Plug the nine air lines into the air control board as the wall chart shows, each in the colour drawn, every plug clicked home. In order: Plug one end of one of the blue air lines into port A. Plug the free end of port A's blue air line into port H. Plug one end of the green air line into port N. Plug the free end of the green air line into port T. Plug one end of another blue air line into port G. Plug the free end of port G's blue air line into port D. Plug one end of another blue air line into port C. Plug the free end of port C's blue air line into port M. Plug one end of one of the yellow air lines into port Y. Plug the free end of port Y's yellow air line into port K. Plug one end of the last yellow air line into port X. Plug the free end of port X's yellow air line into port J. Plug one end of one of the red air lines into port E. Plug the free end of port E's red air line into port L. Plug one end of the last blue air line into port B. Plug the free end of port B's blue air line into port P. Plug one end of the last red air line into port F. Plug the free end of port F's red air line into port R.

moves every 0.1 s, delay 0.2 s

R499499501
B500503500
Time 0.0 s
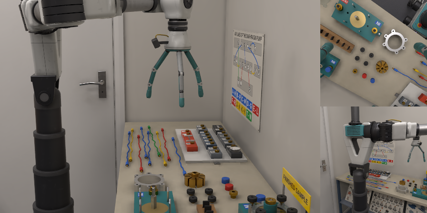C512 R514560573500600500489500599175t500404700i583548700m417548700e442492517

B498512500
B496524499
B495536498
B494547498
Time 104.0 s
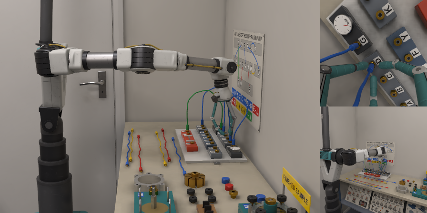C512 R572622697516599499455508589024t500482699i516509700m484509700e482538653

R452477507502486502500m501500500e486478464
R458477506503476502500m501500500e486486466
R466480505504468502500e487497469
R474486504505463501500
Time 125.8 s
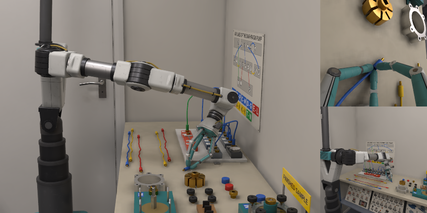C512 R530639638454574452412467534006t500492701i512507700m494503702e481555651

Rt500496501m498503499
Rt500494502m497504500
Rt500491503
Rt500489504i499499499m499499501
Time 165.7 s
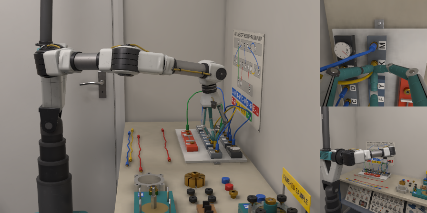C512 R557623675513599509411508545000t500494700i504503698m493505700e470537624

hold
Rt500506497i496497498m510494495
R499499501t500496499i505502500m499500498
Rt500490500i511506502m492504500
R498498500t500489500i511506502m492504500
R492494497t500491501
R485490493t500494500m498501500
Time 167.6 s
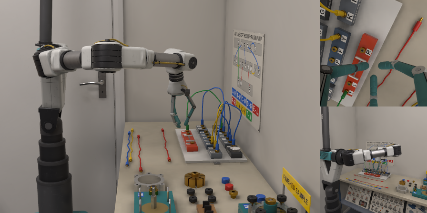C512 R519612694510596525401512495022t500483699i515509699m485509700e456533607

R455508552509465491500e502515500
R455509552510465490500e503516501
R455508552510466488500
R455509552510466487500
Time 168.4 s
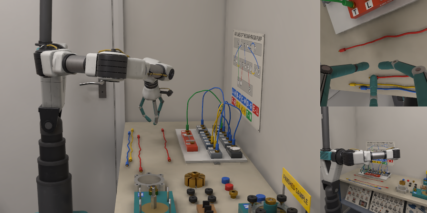C512 R489618730503587549440541431022t500483699i515509699m485509700e461542612

R458519549512471483500e513523517
R460520546511473483500
R466518539510477484500
R471515532508481487500
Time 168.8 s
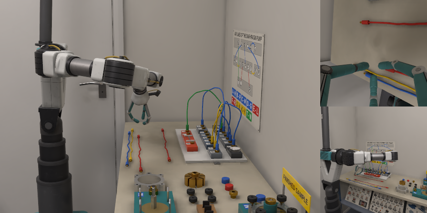C512 R475623747499580560477559422022t500483699i515509699m485509700e467549619

R481509521506488491500
hold
R496501504
R498500501500499500500
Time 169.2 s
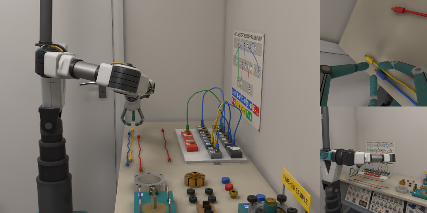C512 R466628758497574567502567426022t500483699i515509699m485509700e469554623

hold
hold
R499499501
hold
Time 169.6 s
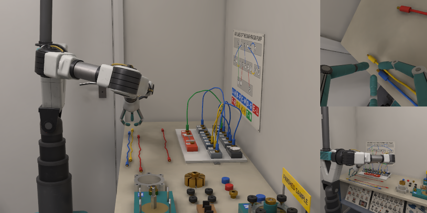C512 R466628758497574567503567426022t500483699i515509699m485509700e469555623

R499503506
R498512516
R497520524
R496526527499500499500
R496526522
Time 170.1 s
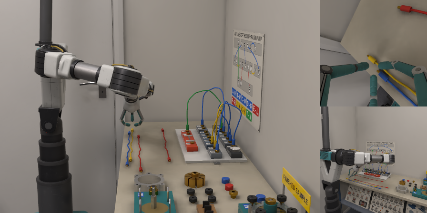C512 R465630761496574567503567426022t500483699i515509699m485509700e472557628

R497524514e505512515
R498518507
R499510503500500500500
hold
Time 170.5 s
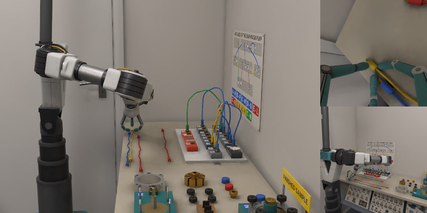C512 R465639767497575567504567426022t500483699i515509699m485509699e474561634

hold
Ri501505502m499505502
Rm499506502
Ri492499501m509500501
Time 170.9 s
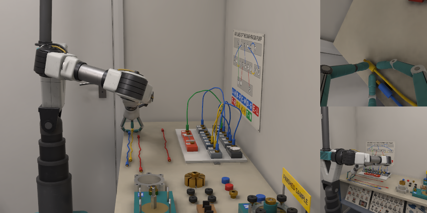C512 R465640768497574567504567426018t500483699i514505698m486505698e474562634

Ri488500502m512501502
Ri487502502m513503502
Ri487505501m513505501
Ri488508500m512508500
Ri490510497m510510497
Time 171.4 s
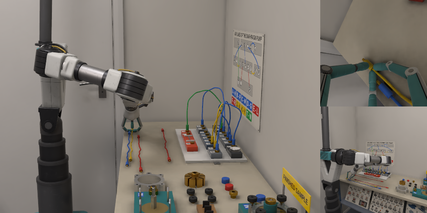C512 R465640768497574567504567426008t500483699i507502701m493502701e474561634

hold
hold
hold
hold
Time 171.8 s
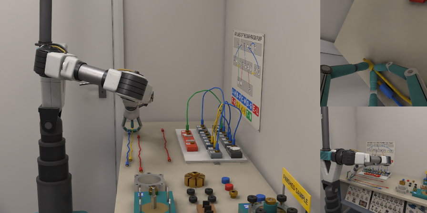C512 R465640768497574567504567426009t500483699i507504700m493504700e474562635

R499504499t500504500i498499499m502499499
hold
Rt500504500
Rt500505498i491498497m509497497
Rt500507497i489497496m511497496
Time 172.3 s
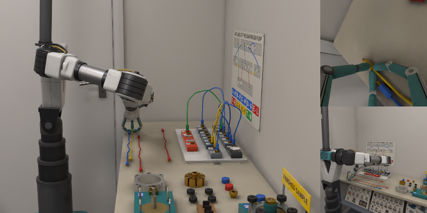C512 R465640768497574567504567426006t500485700i507501700m493501699e474562635

hold
R499496499
R499485497
R501473493498499498500t500505499
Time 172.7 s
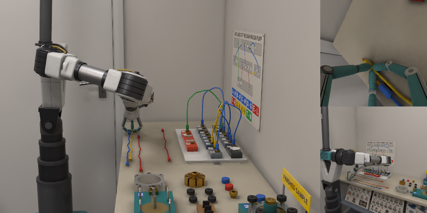C512 R465640768497574567504567426004t500487698i507501699m493501699e474562634

R505461489496498496500
R514457483491496492500
R525457477484493487500e504447500
R534460472477490483500
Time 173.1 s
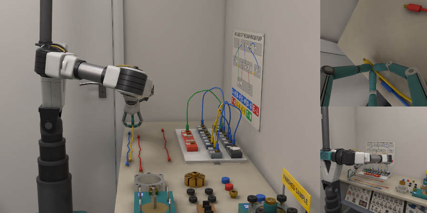C512 R467630764499577564508564423003t500489698i507501699m494502699e474554632

R540464470473488481500
R543467469470486481500
R544469468469485481500
R545470468468485482500
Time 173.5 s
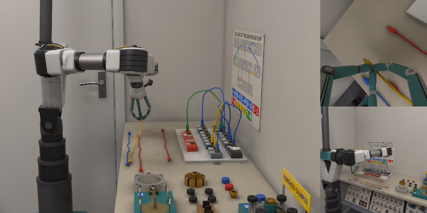C512 R481619752509591540529536411003t500489698i507502699m494502699e477534637

R544470468468485484500
R544471468467485485500e500457535
R545471468466485487500e498458535
R546472469465485488500
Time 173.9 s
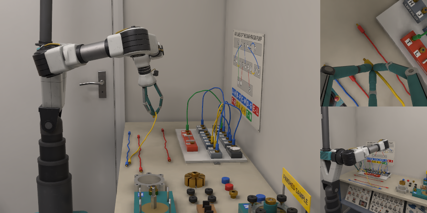C512 R497610739523597508549496413003t500489698i506502699m494501699e477518647

R546473470465485490500
R549478475466487491500
R554484483469488493500
R558494497475491495500
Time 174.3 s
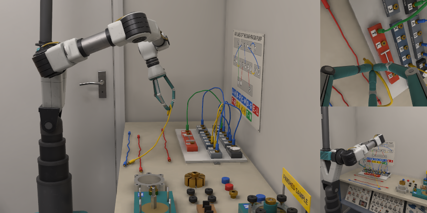C512 R514601726537590476560458432003t500489698i506502699m494501699e477507660

R559505512484494497500
R556515524491497498500
R553521530
R547525531
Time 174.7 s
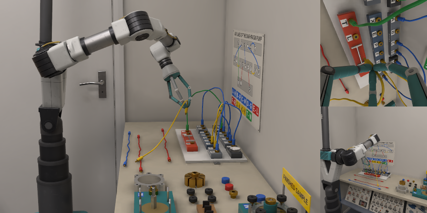C512 R535600726542581460563442449003t500489698i506502699m494501699e479510676

R540528528
R531529523
R522528517
R514522511
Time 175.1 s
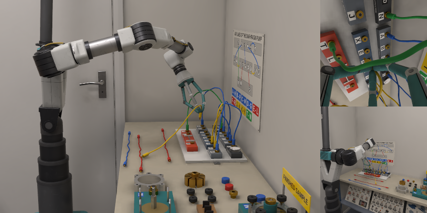C512 R549609736542580458563441450003t500489698i506502699m494501699e481521690

hold
hold
hold
R499500501
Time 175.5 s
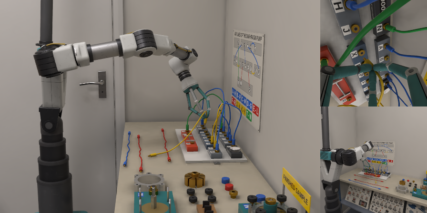C512 R553615738543580459563441450003t500489698i506502699m494501699e482526694

hold
R499501501500500499500
R497505503497500496500
R496511505494500493500
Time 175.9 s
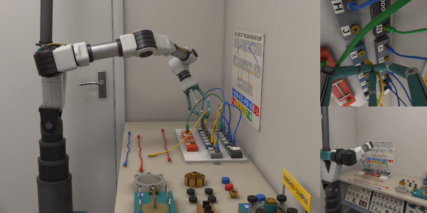C512 R554615738543580459563441450003t500489698i506502699m494501699e482527694

R495514507493500491500
R495514506493500491500
R497510502
R499507499
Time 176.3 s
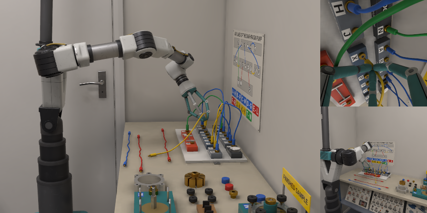C512 R553619740550574454557432454003t500489698i506502699m494501699e481529700

R501504496
R501504496
R500504498
R498505500
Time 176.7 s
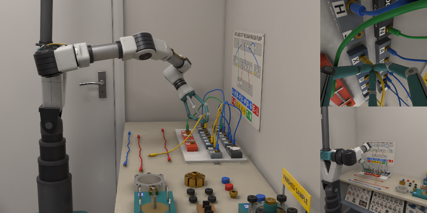C512 R553621739552571453555430455003t500489698i506502699m494501699e481530701

hold
R498503501
hold
hold
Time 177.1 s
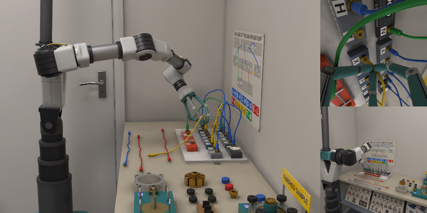C512 R553622739552571453555430455003t500490698i507502699m494502699e481531701

hold
R499501500504499505500
R500501498509499510500
R501501496513499514500
R502501496514499516500t500503499i488494495m511494495
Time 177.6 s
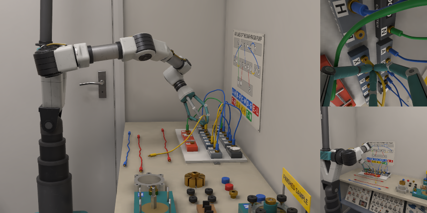C512 R553623739550573454557432454003t500491698i507503700m494502699e482531698

R503500496515499516500t500504499i487493495m513493495
R504500496515499516500t500505498i485492494m514493494
R504500496515499516500t500505498i484491493m516492493
R504501496515499516500t500505498i482491493m517491493
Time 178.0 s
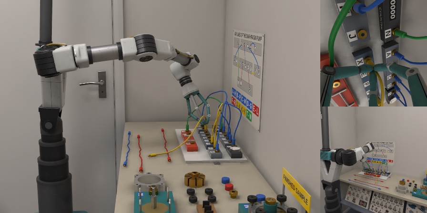C512 R553623738537587467568451445002t500492697i507503699m494502699e484532687

R504502496515499516500t500506498i481490492m519491492
R504503496515499515500t500506498i480490491m520490491
R502504498511499511500t500508497i478489490m522490490
R500504500i477488490m523489490
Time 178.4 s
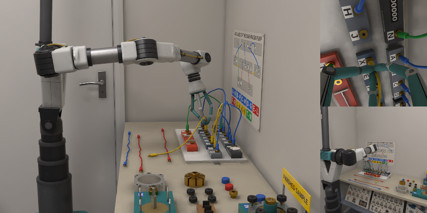C512 R554623737520596483575474439000t500494696i506502699m493502699e485536680

Rt500509497i476488489m524488489
Rt500510496i474487488m525487488
Rt500511496i473486487m527487487
Rt500512495i472485486m528486486
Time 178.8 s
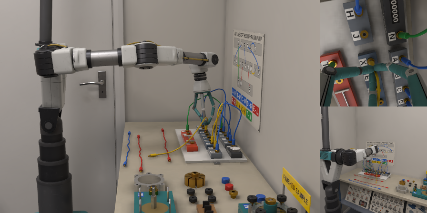C512 R554623737514599490577483438000t500495696i506502699m493502699e485538679

R497505503t500513495i471485485m529486485
R496505505500500501500t500514494i470484484m531485484
R496507505t500515494i468484483m532484484
R496509505t500516493i467483482m533483482
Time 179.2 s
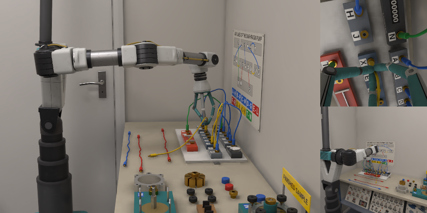C512 R554623737514599490577483438000t500495696i506502699m493501699e485538679

R497512504i466482481m534483482
R497514504t500517492i465481480m536482480
R497515504t500518492i463481479m537481480
R497512503t500519491i463480478m538480478
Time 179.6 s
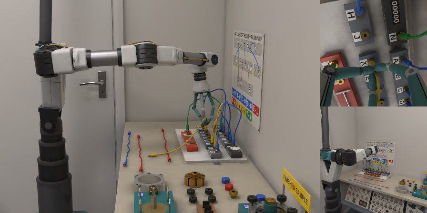C512 R554623738513599490576483438000t500495696i506502699m493501699e485538680

R497511503t500520491i461479477m539480478
R497508503t500521490i460478476m540479476
R497505503t500522490i459478475m541478476
R498502503t500523489i458477474m542477474
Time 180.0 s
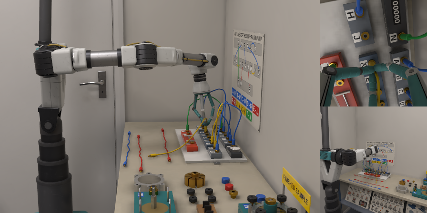C512 R554624738514599490576483438000t500496695i506502699m493502699e485539680

R497500502t500524488i457476472m543477473
R497499502t500525488i456476472m544476472
R497498503t500526487i455475470m546476471
Ri454475470m546475470
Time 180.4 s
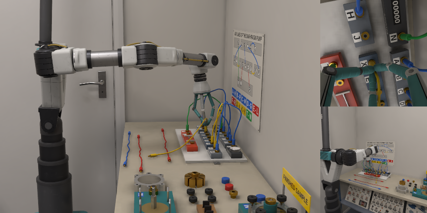C512 R554624738513599490577483438000t500496695i506502699m493502699e485538680

hold
hold
R497499503t500523489i458477474m542478474
R497500503t500509496i477488487m524489487
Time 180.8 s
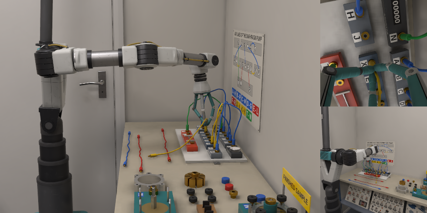C512 R554624738513599490577484438000t500496695i506502699m493502699e485538680

Rt500493502i500502498m501502498
R496499503t500487504i509506500m492507500
R492496507t500486505i510507501m491508501
R487490508t500493502i508506501m491507501
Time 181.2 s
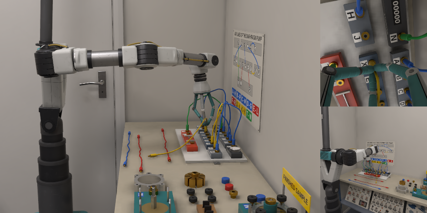C512 R554624738513599490577484438003t500492696i507503698m492503698e485538680

R479486504t500499500i502502500m497502500
R473483494m501499500
R469482477t500501500i499499500e497480460
R468480462500502501500
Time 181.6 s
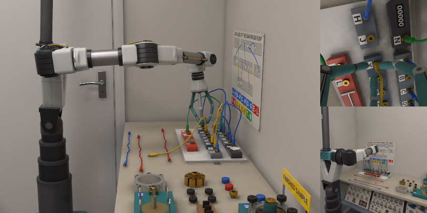C512 R549621740513599490577484438024t500482700i516509699m483510699e485535676

R468479453500508502500
R470477452500517503500
R475479462499526504500
R480482473499533505500
